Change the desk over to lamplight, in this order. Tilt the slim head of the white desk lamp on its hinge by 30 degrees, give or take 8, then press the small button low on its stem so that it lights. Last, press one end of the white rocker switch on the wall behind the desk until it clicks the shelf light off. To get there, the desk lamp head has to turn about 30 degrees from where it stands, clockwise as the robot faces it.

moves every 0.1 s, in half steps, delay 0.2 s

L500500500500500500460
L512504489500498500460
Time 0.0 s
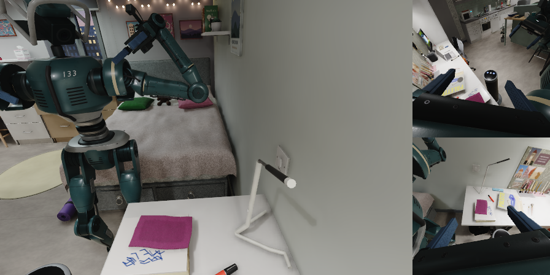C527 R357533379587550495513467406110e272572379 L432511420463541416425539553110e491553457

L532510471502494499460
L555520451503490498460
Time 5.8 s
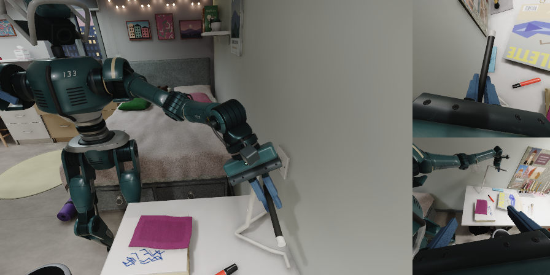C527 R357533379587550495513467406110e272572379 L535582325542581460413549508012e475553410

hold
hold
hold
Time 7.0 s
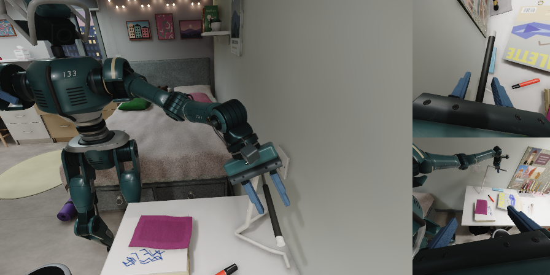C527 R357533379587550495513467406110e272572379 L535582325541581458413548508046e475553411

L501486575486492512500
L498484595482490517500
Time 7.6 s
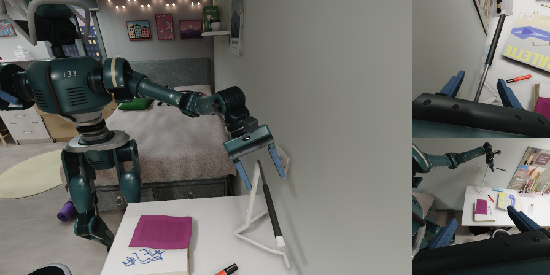C527 R357533379587550495513467406110e272572379 L535580341536580452408539497072e486559437

L489566550476488523500
L488586532477486524500
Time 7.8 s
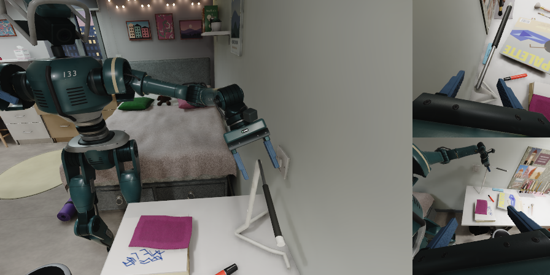C527 R357533379587550495513467406110e272572379 L534580352533578447406532489072e491552453

L491600517479486523500
L492604507479488519500
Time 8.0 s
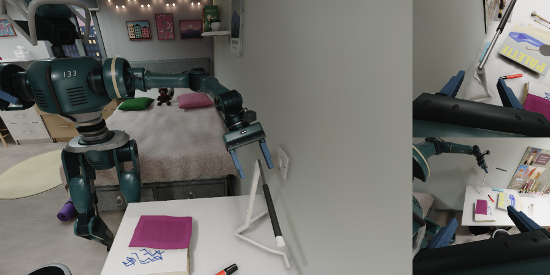C527 R357533379587549495513467406110e272572379 L533587359529575441404521480072e492539462

L496600500483490514500
L495594496490494510470
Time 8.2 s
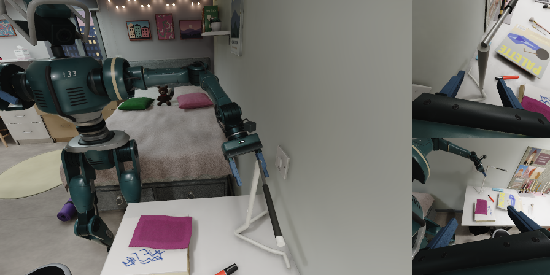C527 R357533379587549495513467406110e272572379 L532597361526573436404511474072e492536463

L497586495494496506500
L499578494
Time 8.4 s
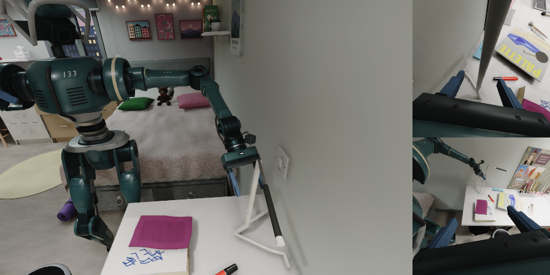C527 R357533379587550495513467406110e272572379 L532608361525570432405504469072e492541462

L502562495
L503546496500500500500
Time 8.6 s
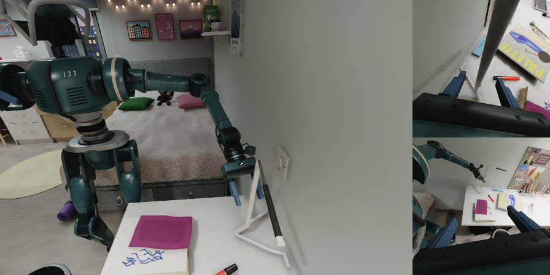C527 R357533379587550495513467406110e272572379 L531617360524569431405500468061e491549461

L502524499
L500508500
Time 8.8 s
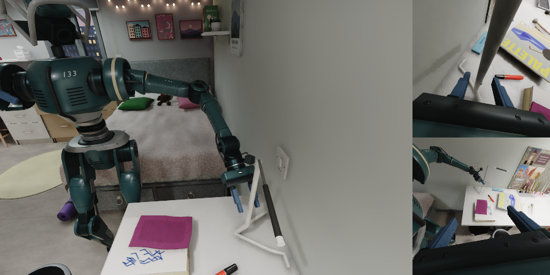C527 R357533379587550495513467406110e272572379 L531624360524568431405500468043e490555460

hold
hold
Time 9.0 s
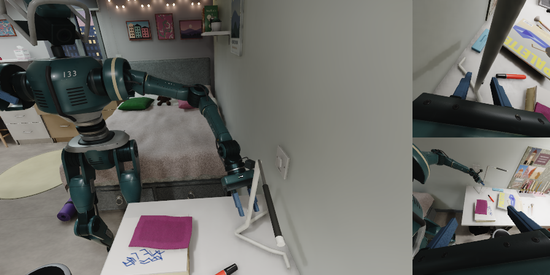C527 R357533379587550495513467406110e272572379 L532627359524568431405500467042e490558459

L502500499500500500492
L503500501500500500471
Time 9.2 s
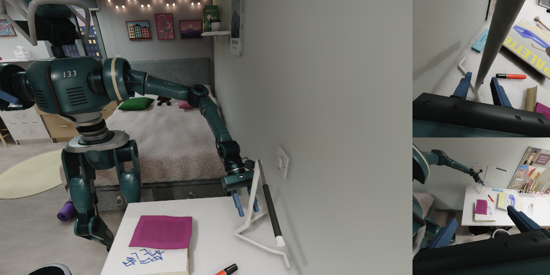C527 R357533379587550494513467406110e272572379 L532627359524568431405500467042e490558459

hold
hold
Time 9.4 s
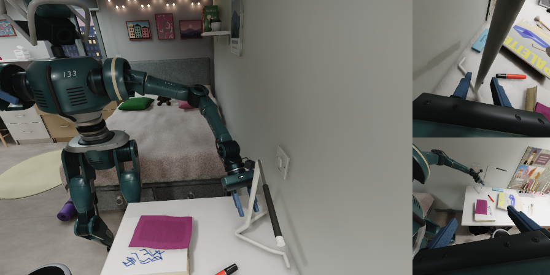C527 R357533379587550495513467406110e272572379 L532627359524568431405500468039e490558459

hold
L500502500500500500520
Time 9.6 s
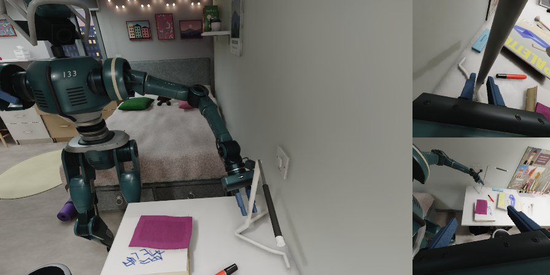C527 R357533379587550495513467406110e272572379 L532627360524568431405500467021e490558459

hold
hold
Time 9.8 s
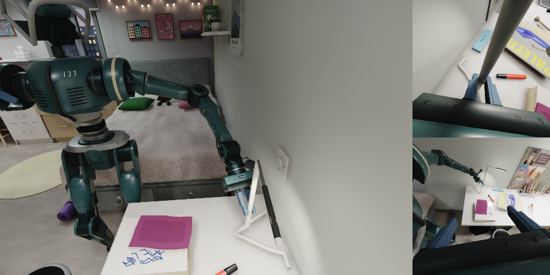C527 R357533379587550495513467406110e272572379 L532627360524568431405500467016e490558459

hold
hold
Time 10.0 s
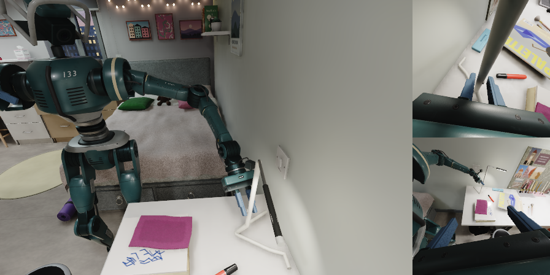C527 R357533379587550495513467406110e272572379 L532628360524568431405500467030e490558459

hold
L496490518504492503500
L491478537509484504500
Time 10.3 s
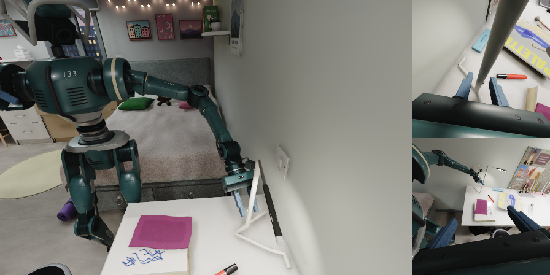C527 R357533379587550495513467406110e272572379 L532628360524568431405500467036e490558459

L488464557513476507500
L489460566516468507500
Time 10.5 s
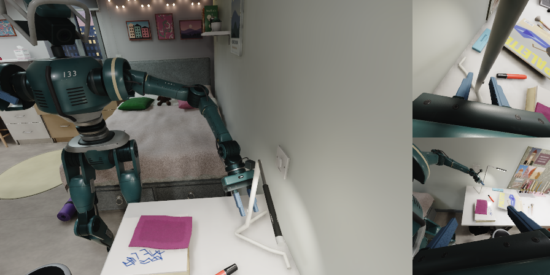C527 R358533379587550495513467406110e272572379 L532627361525569432406500466036e490556460

L506450568513464507500
L526442563509462504464
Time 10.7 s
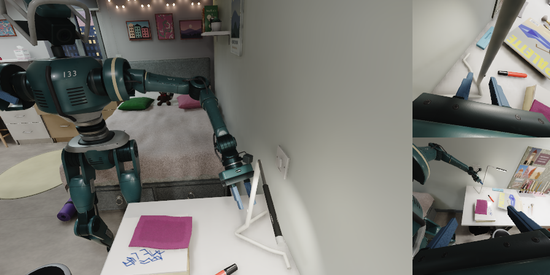C527 R357533379587550495513467406110e272572379 L530624366528573437409500458036e492547462

L547436556504460503500
L559436547499458498500
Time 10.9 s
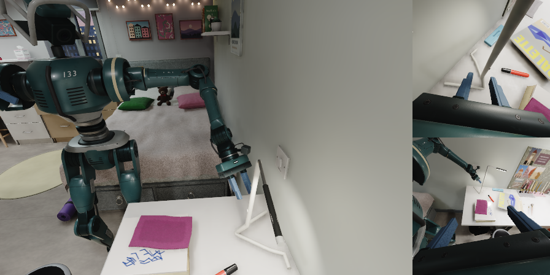C527 R357533379587550495513467406110e272572379 L530619373534576445415500447036e492536463

L559444536495458496500
L551452526494460494500
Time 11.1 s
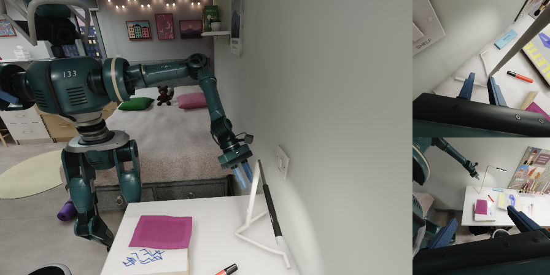C527 R357533379587550495513467406110e272572379 L535612380541578452423501436025e491526463

L544458517494462490500
L538464511493462488500
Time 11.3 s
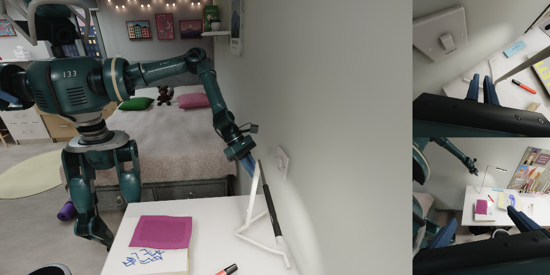C527 R357533379587550495513467406110e272572379 L540607383547577456431501428011e490522464

L530472504492462486500
L529476502492466486500
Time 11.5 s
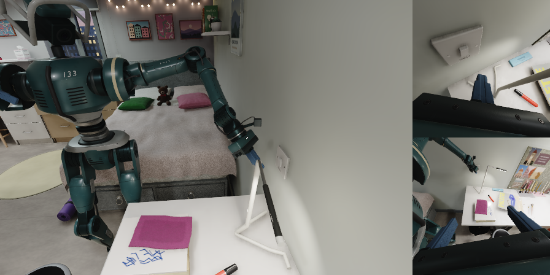C527 R357533379587550495513467406110e272572379 L546602386556574463445501417000e490522465

L531484501494474490500
L536490503496482493500
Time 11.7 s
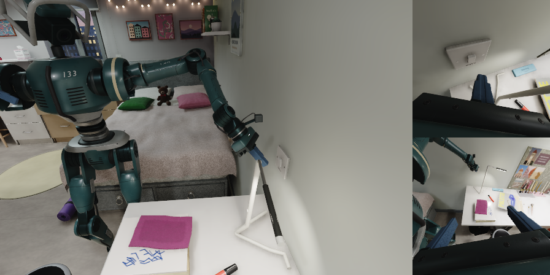C527 R357533379587550495513467406110e272572379 L549599386564570470457501410000e491524465

L531496503
L524498502499498498500
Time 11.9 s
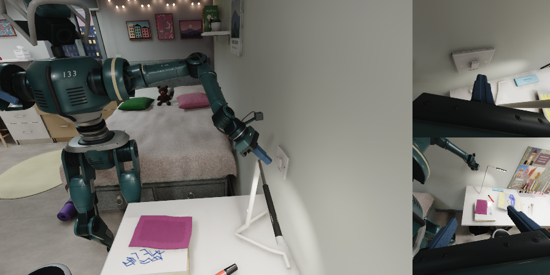C527 R357533379587550495513467406110e272572379 L552597387570567475466500406000e491528464

L519500501
L518500499
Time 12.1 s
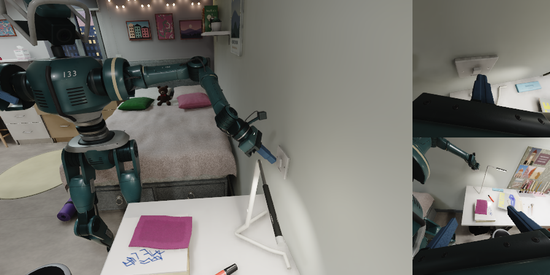C527 R357533379587550495513467406110e272572379 L556596387572566477470500405000e492531464

hold
L507502501
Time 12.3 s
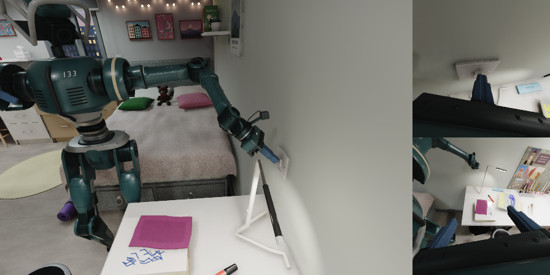C527 R357533379587549494513467406110e272572379 L557596387572566477470500405000e492532464

hold
hold
